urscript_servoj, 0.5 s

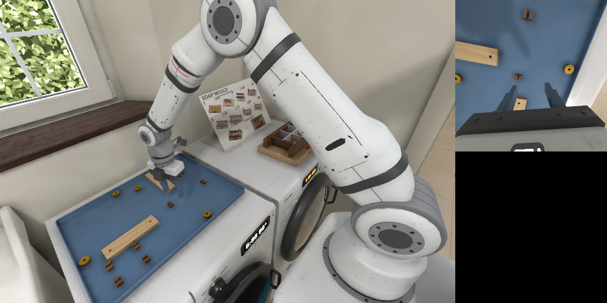R joints -14 38 100 0 43 87, 594 135 947, -1 -1 -100, -95 -31 2, 56. Torso joints 559. Base. Camera 78 351 1424, 61 -57 -54, -71 -70 -7
servoj([-0.2496, 0.6691, 1.7391, -0.0056, 0.7485, 1.5139])
rq_move(125)
set_torso([0.559])
set_base([0.000, 0.000, 0.0000])

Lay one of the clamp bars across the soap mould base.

servoj([-0.4441, 0.7930, 1.5286, -0.0016, 0.8285, 1.9384])
set_base([0.000, 0.000, -0.0002])
